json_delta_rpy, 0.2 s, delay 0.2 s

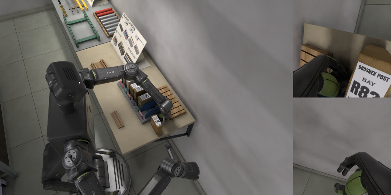R 521 -325 262, 2 1 -100, 100 1 2, 26, tips 15 26 125, 24 67 125, 6 67 125, -10 40 66, -22 39 59. L 504 141 32, -50 43 -75, -80 11 60, 9, tips 19 -39 123, 24 -61 125, 7 -65 125, -10 -40 66, -21 -39 59. Base. Camera 250 -611 1326, 13 58 -81, 98 -20 1

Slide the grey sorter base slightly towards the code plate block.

{"left": {"grip": 0.00, "ring": {"ring_x": 0.1, "ring_y": 0.1, "ring_z": -2.5}, "little": {"little_x": 0.7, "little_y": -1.1, "little_z": -1.4}}, "base": {"forward": 0.0, "left": 0.0, "turn_left": 0.1}}
